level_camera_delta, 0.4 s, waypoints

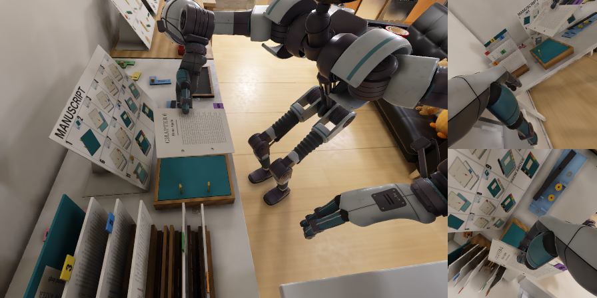R -79 405 469, 9 26 -96, -19 95 24, 0, tips 21 47 153, 30 66 154, 6 67 154. L 298 458 174, 0 100 0, 99 0 12, 119, tips 22 14 152, 30 -130 154, 6 -130 154. Base. Camera 614, 6 77 64, 100 -8 0

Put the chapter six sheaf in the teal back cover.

R501576522483517479501t503521492i499489495m500494497 L500500500500500500500 B500500500
